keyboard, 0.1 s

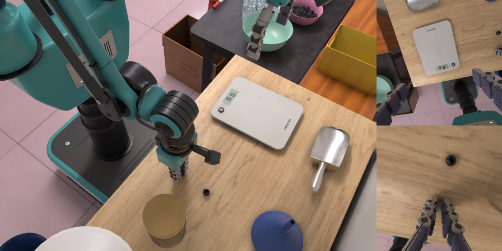R -24 692 296, 0 100 0, -56 0 -83, 9. L 169 447 497, 0 100 0, -58 0 -81, 116. Camera 710, 0 85 53, 100 0 0

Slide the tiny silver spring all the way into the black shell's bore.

R> x4
